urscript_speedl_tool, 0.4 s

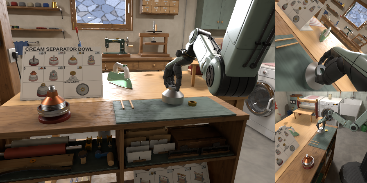R 180 244 884, 1 100 0, -48 1 88, 40, tips 17 29 151, 31 86 150, 3 90 150, -16 98 146. Camera 1199, 0 30 95, 100 -2 0

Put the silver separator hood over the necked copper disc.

speedl(in_tool([0.020, 0.004, -0.170, 0.00, 0.00, -0.03]), a=5)
rq_move(198)
set_thumb([0.000, 0.000, 0.000])
set_index([0.000, 0.000, 0.000])
set_middle([0.000, 0.000, 0.000])
set_ring([0.000, 0.000, 0.000])
